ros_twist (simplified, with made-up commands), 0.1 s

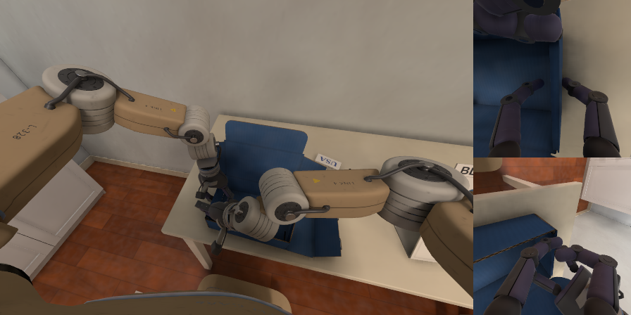R 318 145 865, 27 56 -78, 4 80 59, 0, tips 0 9 142, 0 11 108. L 384 140 816, -15 -16 -97, 4 98 -17, 28, tips 0 23 147, 0 -21 146. Base. Camera 118 17 1371, 65 15 -75, 22 -98 0

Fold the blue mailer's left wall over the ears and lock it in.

right_twist: {linear: {x: 0.000, y: 0.026, z: 0.056}, angular: {x: 0.00, y: 0.00, z: 0.00}}
right_gripper: {position: 0.029}
right_thumb: {thumb_x: 0.000, thumb_y: 0.000, thumb_z: 0.000}
right_index: {index_x: 0.000, index_y: 0.000, index_z: 0.000}
left_twist: {linear: {x: 0.001, y: 0.004, z: -0.001}, angular: {x: 0.00, y: 0.00, z: 0.00}}
left_gripper: {position: 0.025}
left_thumb: {thumb_x: 0.000, thumb_y: -0.011, thumb_z: -0.001}
left_index: {index_x: 0.000, index_y: 0.000, index_z: 0.000}
cmd_vel: {linear: {x: 0.000, y: 0.000}, angular: {z: 0.00}}
